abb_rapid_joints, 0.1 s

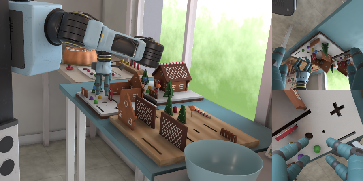R joints 68 39 -81 113 -107 91 43, 405 -102 905, 0 1 -100, -87 -50 0, 30, tips 19 -23 131, 19 23 131, -19 23 131, -19 -23 131. L joints 116 83 -111 124 -66 66 51, 414 220 1056, 15 -51 -85, 97 25 2, 112, tips 19 66 131, 19 -66 131, -19 -66 131, -19 66 131. Torso joints 720. Base. Camera -769 -978 1352, 82 49 -29, 53 -85 6
T_ROB_R: MoveAbsJ [68.3,39.1,-81.5,113.1,-107.3,91.0,42.8], vmax, fine, tool0;
T_ROB_R: g_MoveTo 30.2;
T_ROB_R: Set_thumb [18.6,-23.3,131.1];
T_ROB_R: Set_index [18.6,23.1,131.2];
T_ROB_R: Set_middle [-18.6,23.1,131.0];
T_ROB_R: Set_ring [-18.6,-22.9,130.9];
T_ROB_L: MoveAbsJ [116.4,83.3,-110.5,123.7,-66.0,66.3,50.8], vmax, fine, tool0;
T_ROB_L: g_MoveTo 111.7;
T_ROB_L: Set_thumb [18.6,66.1,131.0];
T_ROB_L: Set_index [18.6,-66.1,131.0];
T_ROB_L: Set_middle [-18.6,-66.1,131.0];
T_ROB_L: Set_ring [-18.6,66.1,131.0];
Set_torso [720.0];
Set_base [0.0,0.0,0.0];

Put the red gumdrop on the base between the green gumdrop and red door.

T_ROB_R: MoveAbsJ [71.5,46.1,-77.5,113.1,-101.7,93.7,35.5], vmax, fine, tool0;
T_ROB_R: g_MoveTo 30.1;
T_ROB_R: Set_thumb [18.6,-23.7,131.1];
T_ROB_R: Set_index [18.6,23.4,131.3];
T_ROB_R: Set_middle [-18.6,23.7,131.7];
T_ROB_R: Set_ring [-18.6,-23.1,130.9];
T_ROB_L: MoveAbsJ [116.4,83.2,-110.5,123.7,-66.0,66.3,50.9], vmax, fine, tool0;
Set_base [0.0,0.1,0.0];
